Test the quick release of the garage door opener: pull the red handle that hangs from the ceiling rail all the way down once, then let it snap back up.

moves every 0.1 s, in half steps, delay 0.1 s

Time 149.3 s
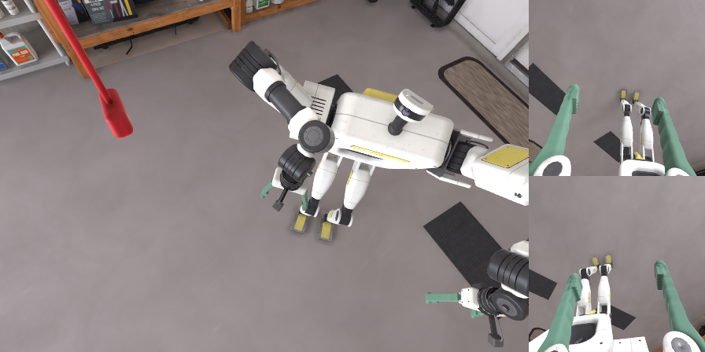C564 R530732346500600500404500528124e501655414 L659744267500600500404500528124e706666323

hold
R500494500 L500494500
R502480501e502484504 L502478501e501482506
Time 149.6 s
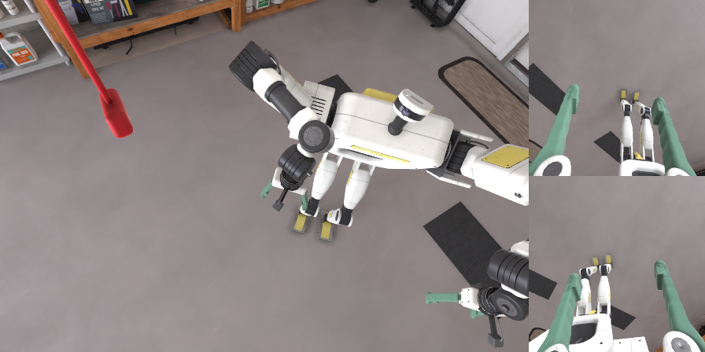C564 R530732346500600500404500528124e501655414 L659744267500600500404500528124e706666323

R500464503499500502500e501466506 L500460503497500500500e500464510
R500450503497500500500e501456506 L499446502e497452513
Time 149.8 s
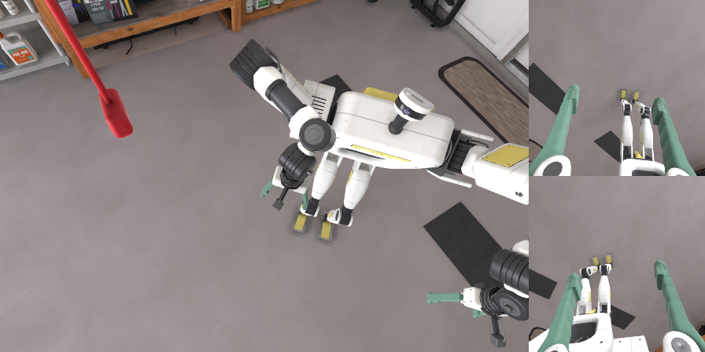C564 R530729346500600500404500528124e501654414 L659741267500600500404500528124e706664323

R502442504e503456502 L500442503e490452513
R500444503e505456504 L502444501500500500500e490454513
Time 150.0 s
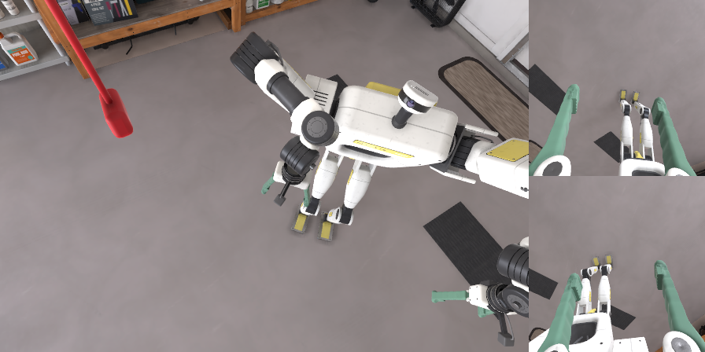C564 R530724347500600499404500528124e502649415 L659736268500600499404500528124e706659325

R499456502499500502500e503458505 L500454500e491458511
R502452504496500502500e503456515 L500460500500500500500e493460509
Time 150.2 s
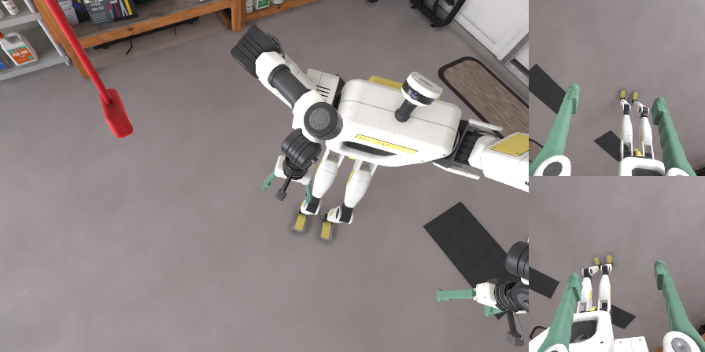C564 R530716347500600498404500528124e502644416 L659728268500600498404500528124e704653326

R504428514490500503500e509446537 L500458500e490460513
R507412523488500503500e513440554 L502456501e487460513
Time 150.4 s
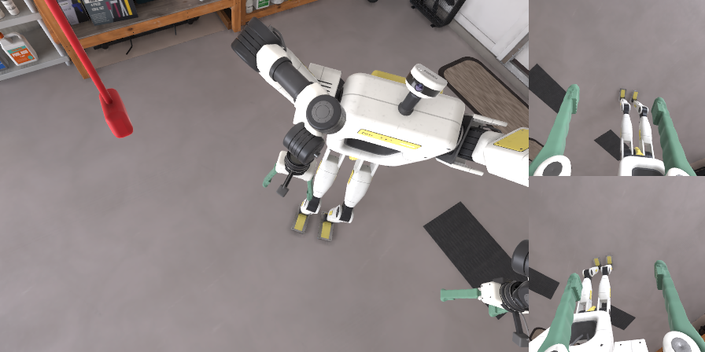C564 R531711348499600496404500528124e503639417 L659724268500600499404500528124e703649327

R510406533486500504500e517438562 L500458503e483464515
R511406534486500504500e519440566 L499466502e479468514
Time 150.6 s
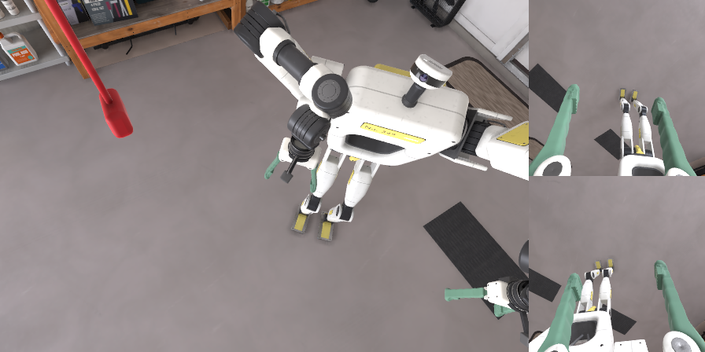C564 R532700351498600491404500528124e504632423 L659718268499600498404500528124e702644329

R509418530486500504500e516446564 L500478497e474476513
R507444521490500503500e510458549 L499494494501500498500e471486510
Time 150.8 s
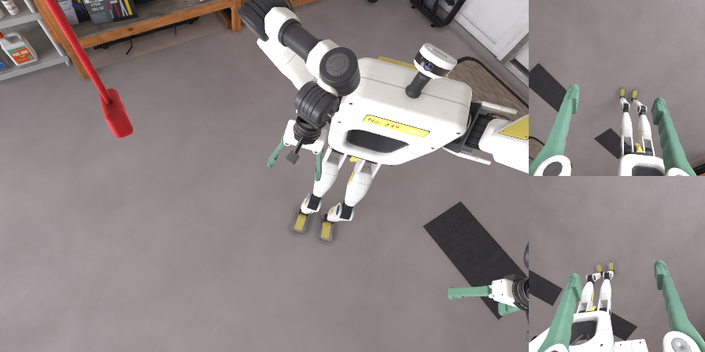C564 R533690355496599485404500528124e506625430 L659715268500600498404500528124e699641331

L498510493503500500500e479498501
Le492504494
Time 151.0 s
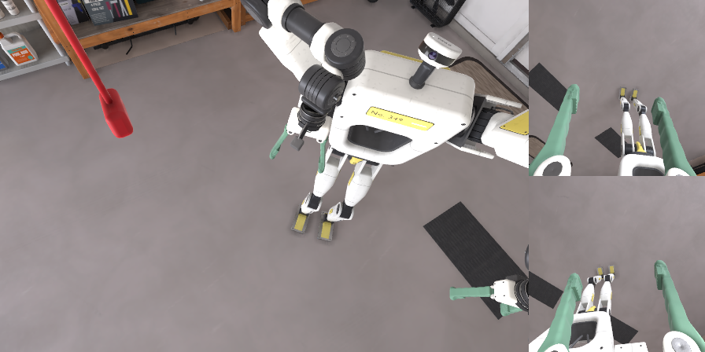C564 R534685357495598483404500528124e508620436 L659714268500600499404500528124e696639332

hold
hold
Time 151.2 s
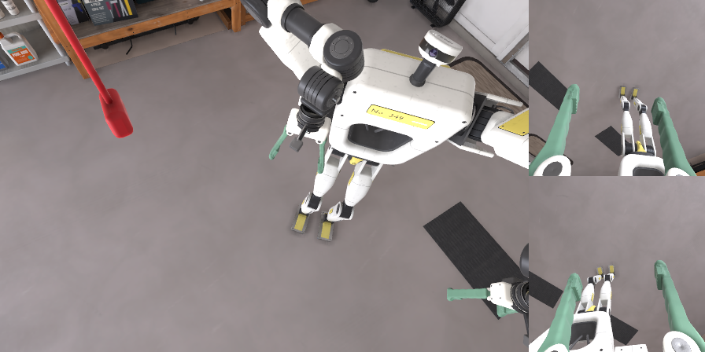C564 R533686356495598483404500528124e508620435 L659717268500600501404500528124e694640331

R502492504
R499490507497500500500
